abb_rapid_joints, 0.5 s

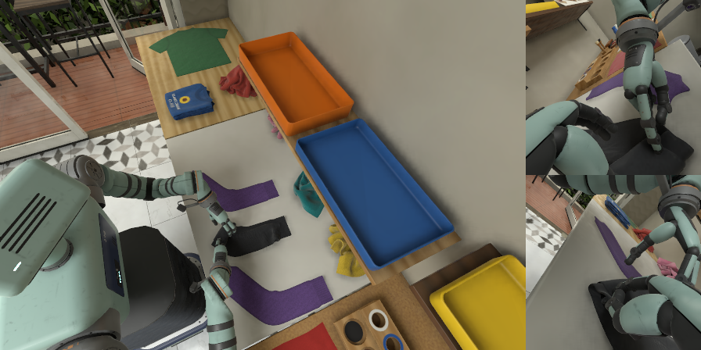R joints 41 51 -55 131 59 -59 28, 359 -41 795, 7 16 -98, 38 91 18, 0, tips 28 65 79, 24 92 102, 5 34 54. L joints 25 17 -19 127 78 -104 25, 394 34 842, -3 -22 -97, -52 84 -18, 60, tips 12 -3 105, 18 -75 105, 3 -75 105. Torso joints 194. Base. Camera 403 -276 1696, 21 46 -86, 91 -40 1
T_ROB_R: MoveAbsJ [40.7,51.0,-55.2,131.1,59.0,-58.7,28.4], vmax, fine, tool0;
T_ROB_R: g_MoveTo 0.0;
T_ROB_R: Set_thumb [27.6,65.2,79.0];
T_ROB_R: Set_index [24.1,92.0,101.9];
T_ROB_R: Set_middle [4.6,33.6,53.9];
T_ROB_L: MoveAbsJ [25.1,17.1,-19.4,127.2,78.3,-104.3,25.2], vmax, fine, tool0;
T_ROB_L: g_MoveTo 59.7;
T_ROB_L: Set_thumb [12.2,-3.1,104.5];
T_ROB_L: Set_index [17.8,-75.3,105.3];
T_ROB_L: Set_middle [3.5,-75.4,105.2];
Set_torso [193.7];
Set_base [0.0,0.0,0.0];

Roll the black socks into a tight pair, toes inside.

T_ROB_R: MoveAbsJ [40.7,50.9,-55.2,131.1,59.0,-58.7,28.4], vmax, fine, tool0;
T_ROB_R: Set_thumb [27.6,65.1,79.0];
T_ROB_R: Set_index [24.1,92.4,102.1];
T_ROB_R: Set_middle [4.7,34.3,53.7];
T_ROB_L: MoveAbsJ [19.7,15.9,-18.6,128.9,73.4,-98.8,17.2], vmax, fine, tool0;
T_ROB_L: g_MoveTo 54.6;
T_ROB_L: Set_thumb [12.3,-5.3,104.5];
T_ROB_L: Set_index [17.8,-72.3,105.3];
T_ROB_L: Set_middle [3.5,-73.2,105.2];
Set_base [0.1,0.0,0.0];
